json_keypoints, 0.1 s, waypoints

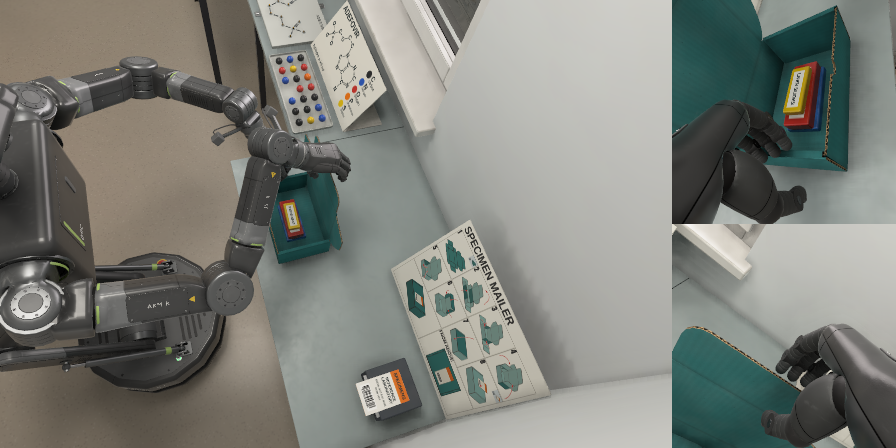R 635 -9 281, 17 -1 -98, 98 0 17, 40, tips 15 20 124, 21 75 125, 4 75 125, -13 75 121, -27 77 109. L 519 133 94, 0 0 -100, -53 85 1, 40, tips 15 -20 124, 21 -74 125, 4 -75 125, -13 -75 121, -27 -77 109. Base. Camera 394 -531 1200, 22 37 -90, 95 -31 10
{"right": {"points": [614.1, -8.5, 399.5, 605.5, -9.3, 276.1, 664.6, -9.6, 286.5], "thumb": [15.0, 19.6, 124.4], "index": [21.2, 74.6, 125.4], "middle": [3.8, 74.6, 125.0], "ring": [-12.7, 75.2, 121.3], "little": [-27.0, 77.1, 109.4]}, "left": {"points": [519.7, 132.2, 213.6, 503.4, 158.0, 93.8, 535.0, 107.4, 93.5], "thumb": [15.1, -19.8, 123.9], "index": [20.8, -74.1, 125.3], "middle": [3.8, -74.6, 125.3], "ring": [-12.7, -75.0, 121.4], "little": [-27.3, -76.6, 108.9]}, "base": [0.0, 0.0, 0.000]}

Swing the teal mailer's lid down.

{"right": {"points": [614.5, -8.3, 396.3, 606.0, -9.1, 273.0, 664.8, -9.2, 283.4], "thumb": [15.1, 19.4, 124.5], "index": [21.8, 74.3, 125.4], "middle": [3.7, 74.9, 125.1], "ring": [-12.7, 75.0, 121.3], "little": [-27.1, 76.6, 109.4]}, "left": {"points": [519.1, 133.5, 207.6, 502.8, 159.1, 87.8, 534.5, 108.5, 87.5], "thumb": [15.2, -19.5, 124.0], "index": [20.9, -75.3, 125.0], "middle": [3.8, -74.2, 124.9], "ring": [-12.7, -75.3, 121.4], "little": [-27.3, -77.0, 108.9]}, "base": [-0.2, 0.0, 0.000]}
